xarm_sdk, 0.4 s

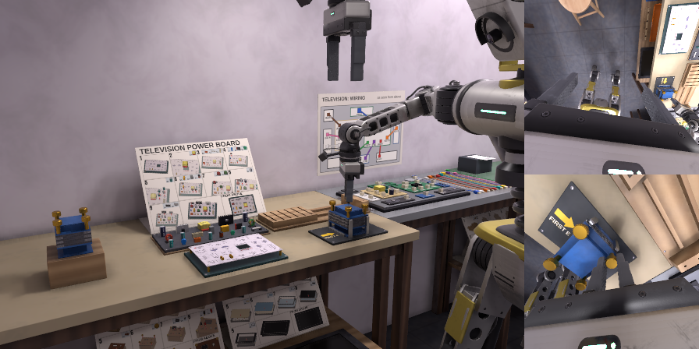R 222 -496 104, 0 -1 -100, -21 -98 1, 19. L 441 9 492, 0 0 -100, 0 -100 0, 110. Base. Camera 746 800 489, -18 -96 -22, -98 19 -2
right.set_servo_cartesian([221.5, -496.4, 104.5, 179.7, -0.2, -12.1])
right.set_gripper_position(143)
left.set_servo_cartesian([440.6, 9.4, 491.9, -180.0, 0.0, 0.0])
left.set_gripper_position(850)
base.move(0.0, 0.0, 0.0)

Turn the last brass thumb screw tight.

right.set_servo_cartesian([221.6, -496.4, 104.5, 179.8, 0.0, -43.7])
right.set_gripper_position(81)
left.set_servo_cartesian([440.6, 9.6, 492.0, -180.0, 0.0, 0.0])
